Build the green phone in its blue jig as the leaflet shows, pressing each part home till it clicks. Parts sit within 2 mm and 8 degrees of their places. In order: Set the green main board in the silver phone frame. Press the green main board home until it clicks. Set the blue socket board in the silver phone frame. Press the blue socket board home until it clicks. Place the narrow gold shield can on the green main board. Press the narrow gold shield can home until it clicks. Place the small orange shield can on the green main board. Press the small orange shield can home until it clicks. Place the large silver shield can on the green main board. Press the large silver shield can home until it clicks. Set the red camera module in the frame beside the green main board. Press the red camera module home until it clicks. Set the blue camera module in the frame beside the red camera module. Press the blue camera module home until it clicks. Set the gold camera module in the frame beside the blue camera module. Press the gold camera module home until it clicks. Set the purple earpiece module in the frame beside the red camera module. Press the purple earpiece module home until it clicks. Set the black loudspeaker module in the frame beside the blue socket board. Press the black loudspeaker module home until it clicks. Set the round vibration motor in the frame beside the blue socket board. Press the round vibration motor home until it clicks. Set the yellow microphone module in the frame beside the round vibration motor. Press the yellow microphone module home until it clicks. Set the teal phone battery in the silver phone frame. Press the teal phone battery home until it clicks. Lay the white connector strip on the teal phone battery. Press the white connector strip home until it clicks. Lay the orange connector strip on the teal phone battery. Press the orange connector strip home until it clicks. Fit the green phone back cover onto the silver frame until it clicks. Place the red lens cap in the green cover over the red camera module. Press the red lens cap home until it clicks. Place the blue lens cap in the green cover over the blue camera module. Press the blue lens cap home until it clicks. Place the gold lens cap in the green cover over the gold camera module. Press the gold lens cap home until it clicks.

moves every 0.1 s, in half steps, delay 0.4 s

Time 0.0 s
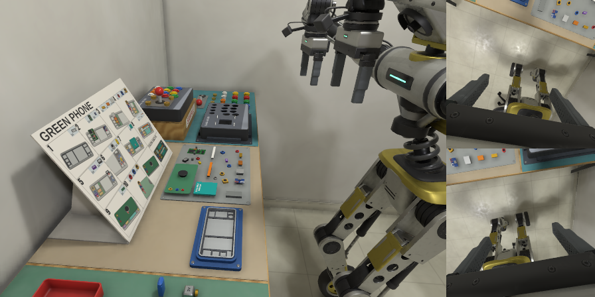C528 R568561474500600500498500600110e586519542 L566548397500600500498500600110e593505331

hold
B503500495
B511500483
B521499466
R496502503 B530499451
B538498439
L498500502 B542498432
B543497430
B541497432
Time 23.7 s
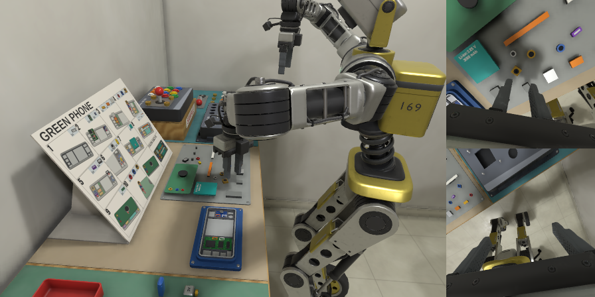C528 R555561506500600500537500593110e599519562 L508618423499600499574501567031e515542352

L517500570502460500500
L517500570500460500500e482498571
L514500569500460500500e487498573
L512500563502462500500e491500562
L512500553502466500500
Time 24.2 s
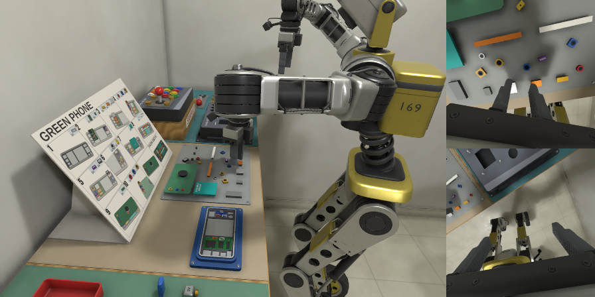C528 R555561506500600500537500593110e599519562 L512618442500600500545500589031e506542371

L508500537500474500500
L506500523500484500500
L502500512502492500500
hold
L500500500500500500500
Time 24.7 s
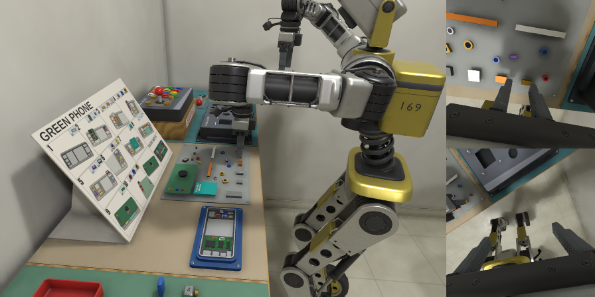C528 R555561506500600500537500593110e599519562 L515618458500600500513500599031e502542389

hold
L500502498
L500510498
L500520498
L500524500
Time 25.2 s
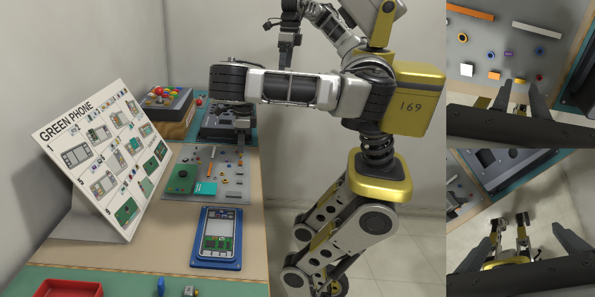C528 R555561506500600500537500593110e599519562 L516618460500600500508500600031e502542392

L500522500
L500516500
L500510500
hold
hold
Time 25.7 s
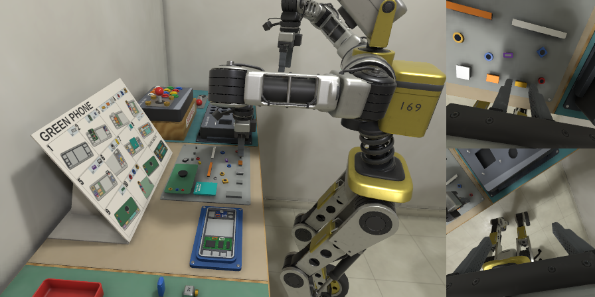C528 R555561506500600500537500593110e599519562 L516622460500600500508500600031e502544393

L500500500500500500480
hold
hold
hold
hold
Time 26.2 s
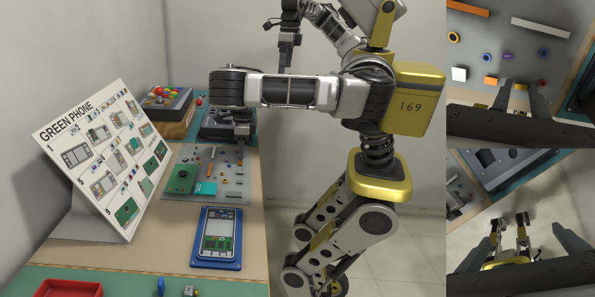C528 R555561506500600500537500593110e599519562 L516624460500600500508500600031e502546393

hold
L500486500
L500476498
L498474486
L496482472
L494488448
L491492425e510486422
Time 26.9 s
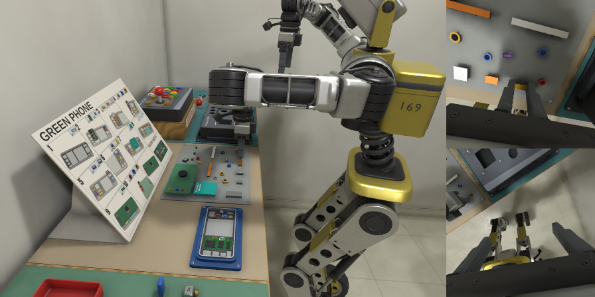C528 R555561506500600500537500593110e599519562 L516622460500600500508500600021e502545393

L488496407e518488406
L486500397e527494399
L486500395
L488500395
L488502395
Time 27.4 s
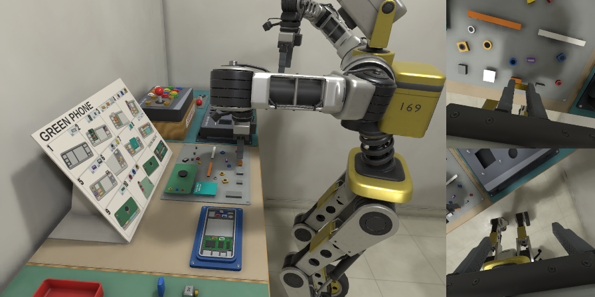C528 R555561506500600500537500593110e599519562 L514618447500600500508500600021e503542381

L486500393
L486500393
L486500395
L488500395
L486500395
